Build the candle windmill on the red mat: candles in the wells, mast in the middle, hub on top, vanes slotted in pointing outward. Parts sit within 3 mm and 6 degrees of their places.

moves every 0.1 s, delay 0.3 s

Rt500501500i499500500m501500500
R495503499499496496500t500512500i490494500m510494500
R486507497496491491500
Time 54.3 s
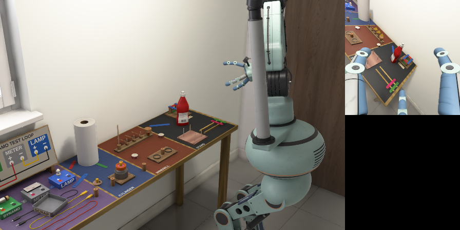C526 R571689751411541519522502597142t500418647i571541647m429541647e607581717

R477511495494487486500t500511499i491495499m509495499
R472514494495485483500t500507499i491495499m509495499
R469515493496484480500t500506500i490495500m510495500
R467516492497485479500t500505500i490494500m510494500
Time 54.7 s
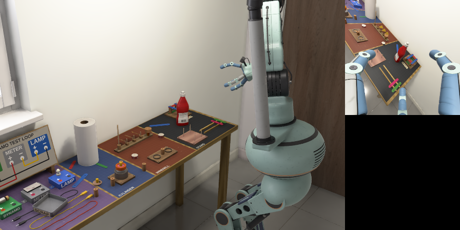C526 R569691750412547512516504599129t500428647i563536647m437536647e604581715

R465518491499487478500t500506500i489494500m511494500
R462520490502487477500t500507500i490494500m510494500
R459521488505489478500t500508500i490494500m510494500
R458522487508491480500t500508500i490494500m510494500
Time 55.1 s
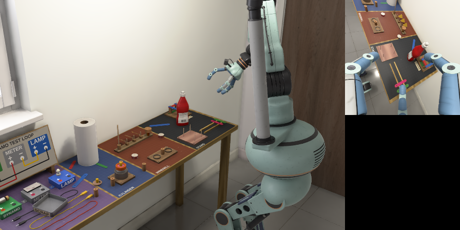C526 R555699746432572488493509599104t500437647i551529647m449529647e594579710

R457523487510494483500t500508500i490494500m510494500
R457524487512496486500t500509500i490494500m510494500
R458524486514497490500t500510500i496497500m504497500
R457524485515499494500t500512500i496497500m504497500
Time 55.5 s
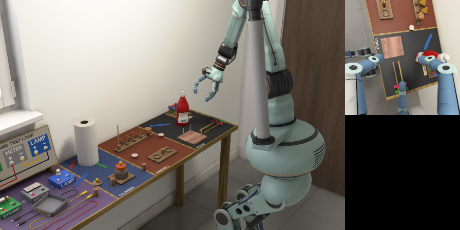C526 R538709742461591487479505598080t500446646i539523647m461523647e584579705

R458525485514501499500t500512500i497498500m503498500
R460525486513502503500t500504499i493496498m507496498
R465522488511502504500t500514496i478488492m522488492
R470518490508502506500t500506499i493496498m507496498
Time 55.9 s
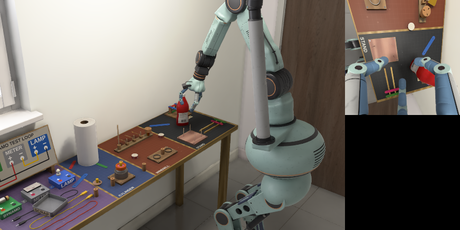C526 R519720736474596506475488596060t500459647i532518647m468518647e571583704

R473515492506503508500t500515497i486492495m514492495
R473515492504502509500t500496502i512507504m488507504
R469520490503503512500t500494502
R466524489502505515500
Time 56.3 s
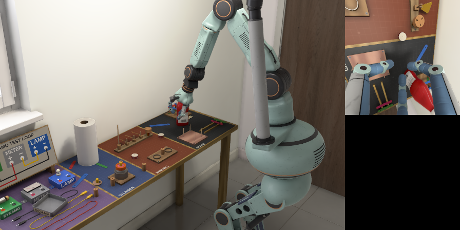C526 R505729732468592521479472594032t500470644i518510643m482510643e558591703

R470526492500505515500
R479526496498505513500
R488525500497505511500
R493523502497504509500
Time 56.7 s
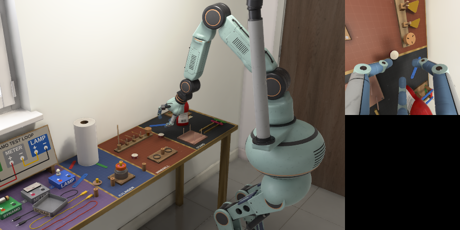C526 R490738728453584527490465593050t500466646i528516646m472516646e546600704

R498513502498502505500
R500505501
hold
hold
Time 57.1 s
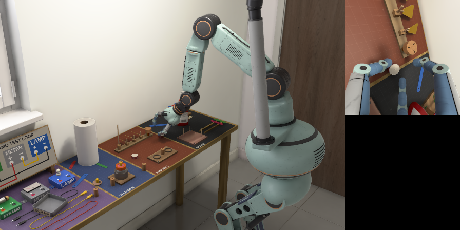C526 R485748728443578526501468595052t500466646i529517646m471517646e537612707

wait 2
R500505501t500504500i497498500m503498500
R499510502501501500500t500503499i496498499m504498499
R499512503t500503500i498499500m502499500
R500510502t500503499i496498499m504498499
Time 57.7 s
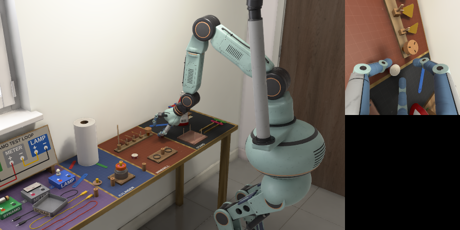C526 R485748728442577526501469595052t500466646i529517646m471517646e537614708

R500506501t500499501i501500501m499501501
R500502500t500503499i495497499m505497499
Rt500499501i501501501m499501501
Rt500504500i496498500m503498500
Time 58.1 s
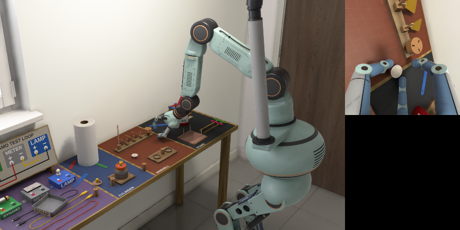C526 R485753729442577527502468595045t500469646i526515646m474515646e534618709

Rt500503501m503498501
Rt500504500i497498500
Ri497498499m503498499
Rt500506498i492496498m507496497
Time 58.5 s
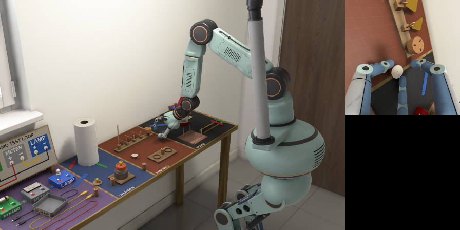C526 R485753729442577528502468595041t500471646i524514646m476514646e534619709

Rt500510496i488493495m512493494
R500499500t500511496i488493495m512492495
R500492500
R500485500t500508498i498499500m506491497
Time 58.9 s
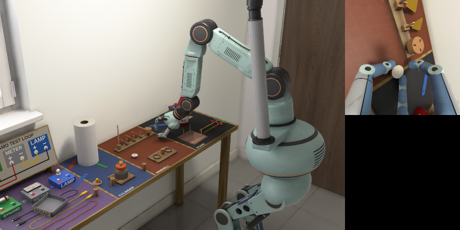C526 R485753729442577528502468595031t500475646i518511645m480513646e534619709

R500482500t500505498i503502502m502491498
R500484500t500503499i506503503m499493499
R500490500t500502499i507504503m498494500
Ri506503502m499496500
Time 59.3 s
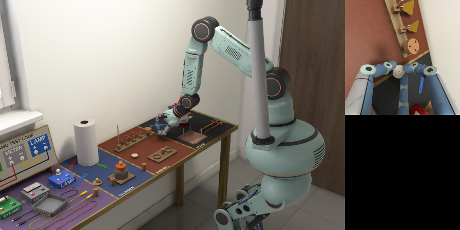C526 R485749729442577528502468595022t500476646i509506642m483514645e536616708

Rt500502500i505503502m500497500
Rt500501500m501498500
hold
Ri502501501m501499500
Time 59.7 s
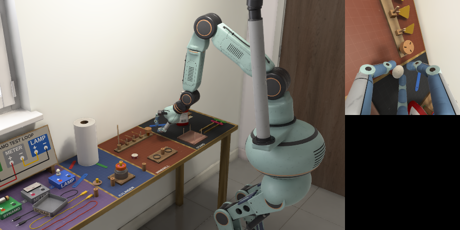C526 R485746729442577528502468595029t500475646i516509645m479512646e538612707

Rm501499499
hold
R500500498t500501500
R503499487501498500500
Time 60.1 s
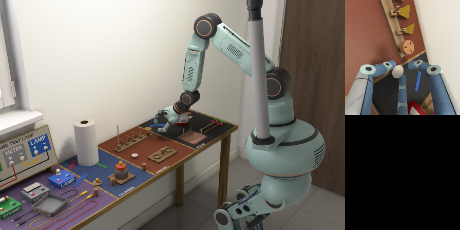C526 R485746729442577528502468595032t500475647i519511646m478513647e538612707

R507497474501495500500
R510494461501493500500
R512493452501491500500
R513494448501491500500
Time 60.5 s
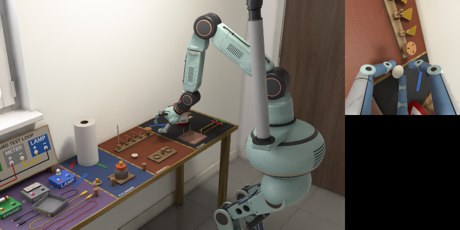C526 R486745725442577527500467594033t500475647i520511646m478513646e538611706

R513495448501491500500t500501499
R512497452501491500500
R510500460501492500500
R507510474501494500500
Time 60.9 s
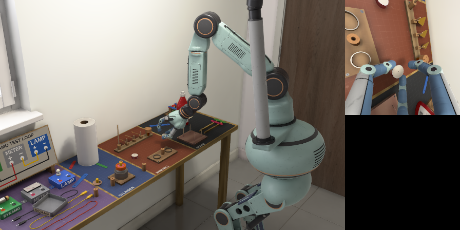C526 R491743704439576521488465593033t500475647i520511646m478513646e536608697

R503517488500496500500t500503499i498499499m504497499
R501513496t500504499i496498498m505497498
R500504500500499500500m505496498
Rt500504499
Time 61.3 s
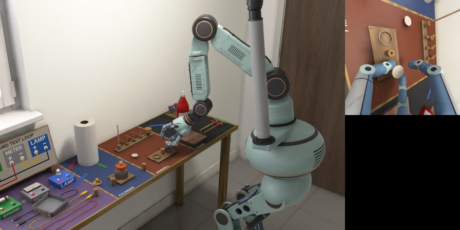C526 R495745689437576516479464591033t500475646i520511646m478513646e533609688

Rt500503499m502496499
Ri501501501m501497500
Rt500502500i502501501
Rt500501500m501498500
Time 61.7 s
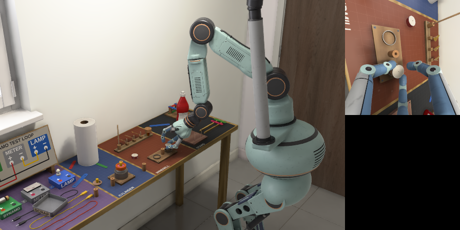C526 R495747689437576515478464590029t500475646i516509644m480513646e531612688

Ri502501501m501498499
R500501500i502501501
R500505500499500499500
R500509500498500499500t500501500m500499500
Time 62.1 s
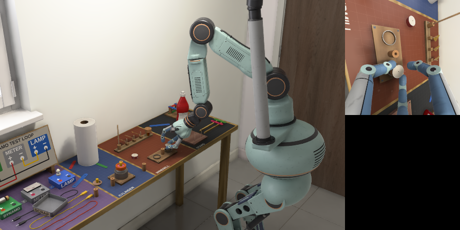C526 R495747689437576515478464590031t500475647i518510645m479513647e531612688

R499510500
R499509500
R500505500t500501500m501500500
Rt500499500m499500500
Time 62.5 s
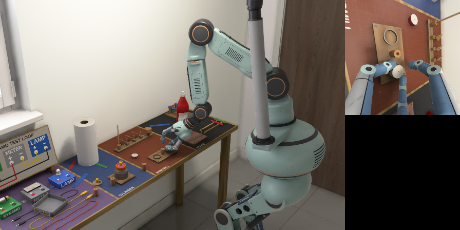C526 R495749689437577513477466591032t500475647i519511646m478513647e530614689

Rt500496500i503502500m497501500
R500501500t500494500i505503500m495502500
Rt500493499i507504500m495503499
Rt500493500m497502500
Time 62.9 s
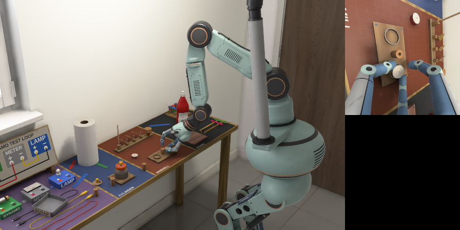C526 R494751689437577513477466591033t500475647i519511646m478514647e529616689

hold
R501499500t500494501
R503491499500498500500
R504482499500497500500i501500500
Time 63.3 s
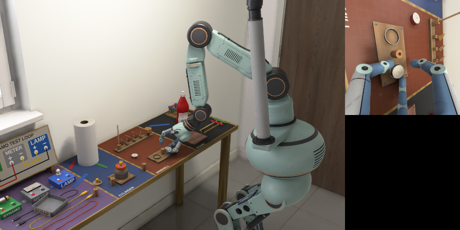C526 R494751689437577513477466591044t500470646i526515646m473516647e528616689

R504476499500496500500t500501501
R499475497499496500500t500501500i503502500m498501499
R481481492499494499500m498501500
R462490488499493499500m498501500
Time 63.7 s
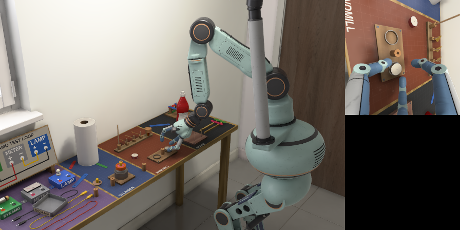C526 R496746689437577511475466590049t500465646i527515646m473516647e531612689

R451496486500492500500
R449499485500492500500
R451499485499492500500
R452501485499492500500
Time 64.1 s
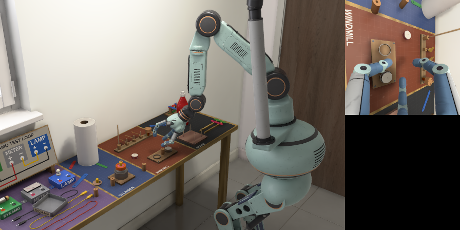C526 R485739685437577505466467588052t500466646i529517646m471517647e537604688

R460507488499493501500
R472514492499495501500
R482518496499496500500
R490519498500496500500
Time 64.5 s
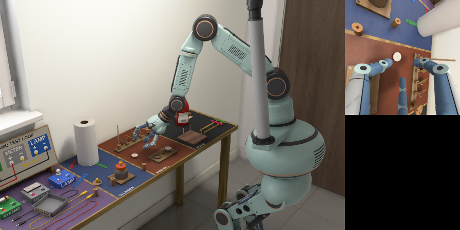C526 R464740678437578497456467584052t500466646i529517646m471517647e533608685

R496513500
hold
hold
hold
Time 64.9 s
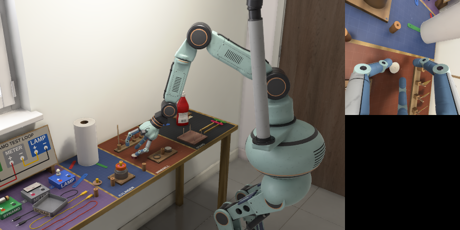C526 R457747676437577493451468581052t500466646i529517646m471517647e528616685

hold
R498506500t500501500i498499500m502498500
R497511499499500500500t500505499i494496499m507496498
R496513499t500501500i499499500m502499500
R497512500t500506499i494496498m507496498
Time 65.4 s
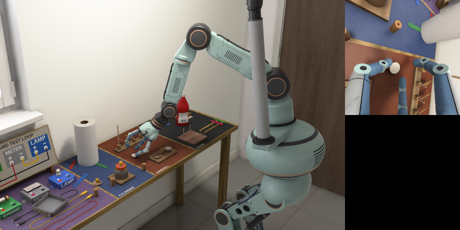C526 R457748677437577493451468581052t500466646i529517646m471517647e527617685

R499507500t500501500i498499500m502499500
R500502500t500506499i493496498m507496498
Rt500498501i502501501m496502501
Rt500503501i498499501m501500501
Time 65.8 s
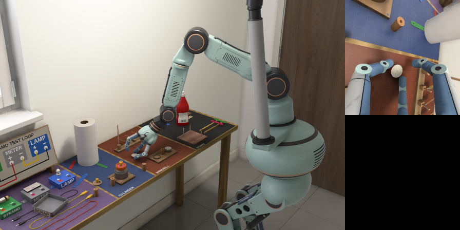C526 R456753676437577492451469581044t500469646i526515646m475514646e524622686

Rt500499500i502502501m498501501
Rt500504499i496498499m505497499
Rt500503500i498499500m501499500
Rt500504499i496497499m504498499
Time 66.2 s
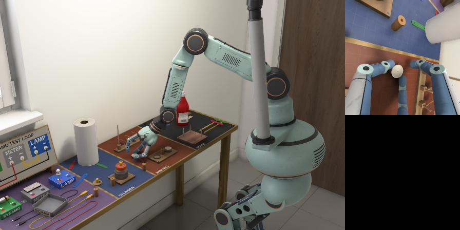C526 R456753676437577492451468581038t500471646i523513645m478513645e524623686

Rt500507498i492495497m508495497
R500499500t500509496i489493495m512492494
R500492500i491495496
R500485500t500510497i494496498m510491495
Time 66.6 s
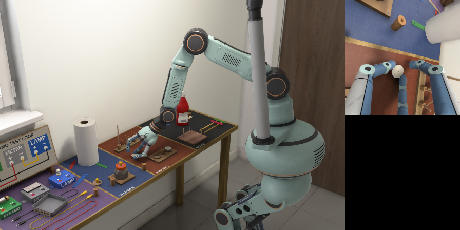C526 R456753676437577492451468581033t500475646i520512645m479513646e524622686

R500482500t500509497i498499499m507490496
R500485500i500500501m505490497
R499491500t500506498i503502502m502490498
R500497500t500504499i505503503m500492499
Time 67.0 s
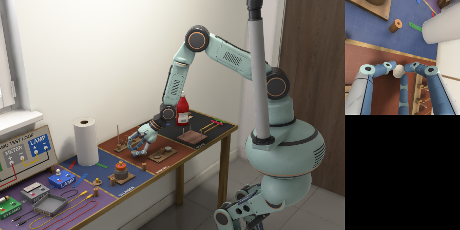C526 R456749676437577492451468581022t500476645i510506641m484514644e526620685

Rt500503500i506504503m499493500
Rt500502499i506504502m499495499
Rt500502499i505503502m500497500
Rt500502499i504502501m501498499
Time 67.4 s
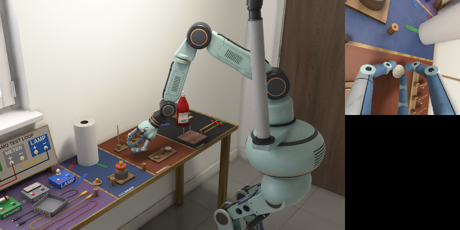C526 R456746676437577492451468581025t500476646i513507643m481513646e528616685

hold
Rt500503499i500499500m504497498
R502500500t500504499i497498499m506496498
R511498499500496501500t500506498i495497498m507495497
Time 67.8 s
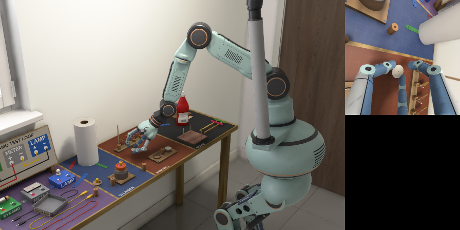C526 R456746676437577492451468581031t500475646i519511645m479512646e528616685

R523495498500492501500
R537492496500488501500i498499499m504495498
R545492495501484501500t500503499i501501501m502495499
R545494495501484501500i503502501m501496499
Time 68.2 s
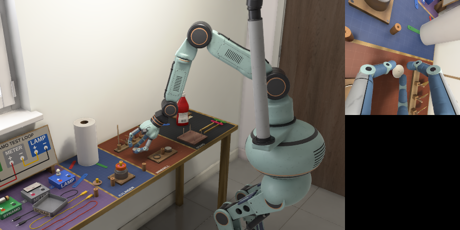C526 R459745676437577490448468579028t500476646i516509644m481513646e528616686

R538499496500486500500t500502500i504502502m500496500
R525509497500488500500m500497500
R511516499500491500500t500501500i503502501m501498500
R503512500
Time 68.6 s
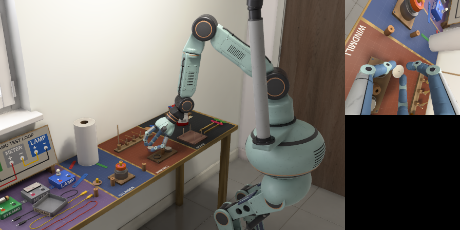C526 R477742673439576477433466566029t500476646i517509644m480513646e533609691

hold
R500501500m501499499
hold
hold
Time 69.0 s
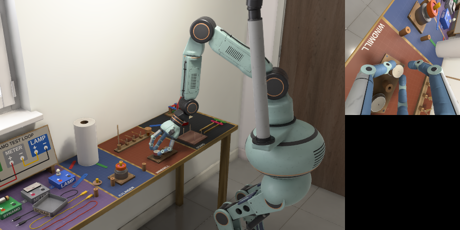C526 R482746673442576471427466559032t500475647i520511646m479513647e532612694

hold
R500504500
R500509500500500501500
R500510500
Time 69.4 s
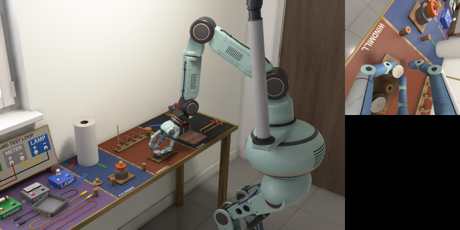C526 R482747673442576471427467559033t500475647i520512646m478513646e532613694

R500508500
Rt500501500m501500500
R500501500t500499500i501501500m499501500
Rt500496500i503502500m497502500
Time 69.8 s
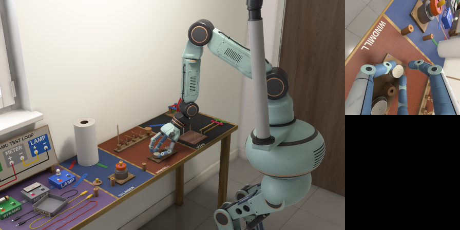C526 R482750673441575471427466559033t500475647i520512646m478513646e530616695

Rt500494500i505503500m495502500
Rt500494500i505503501m495502500
Rt500497500i504502501
hold
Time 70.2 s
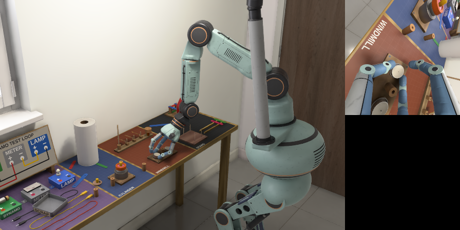C526 R482751673441575471427466559037t500473647i522513646m477514646e530617695

R500499500501500500500i502501500
R502490501504499498500
R504481502506499496500
R503475503508499495500
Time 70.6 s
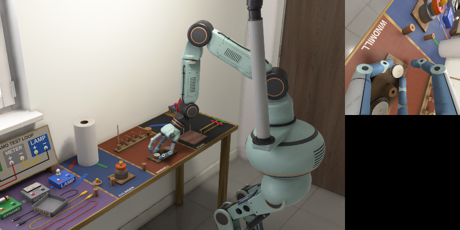C526 R482751673441575471427466559046t500469647i526515647m473516646e530617695

R497474504509499495500t500507500i495497500m505497500
R487471506510499495500t500512500i490494500m510494500
R477468509511500494500t500502500i498499500m502499500
R469466511511502494500t500505498i493496498m507496498
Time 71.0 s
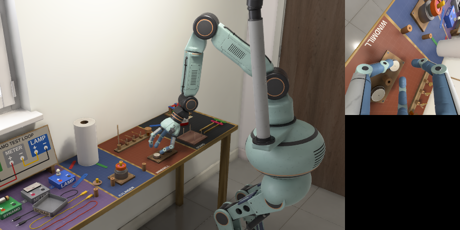C526 R483742674446581478424464554046t500469647i527516646m473516646e535608692

R463464513511503493500t500502500i499499500m501499500
R461467514509504492500t500508498i493496498m507496498
R460470515507505491500t500509497i490494496m510494496
R460476515505506491500t500501500i499500500m501499500
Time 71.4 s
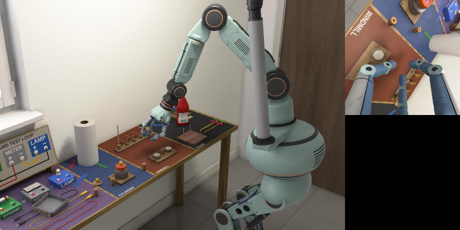C526 R472729679453588492422462549031t500476646i520512646m480512646e543597687

R460483516503506491500t500502500i497498499m503498499
R459490517502506491500t500497502i502501502m498501502
R460497516501506492500t500503499i495497499m504498499
R466505514499505492500t500500501i501501501m499501501
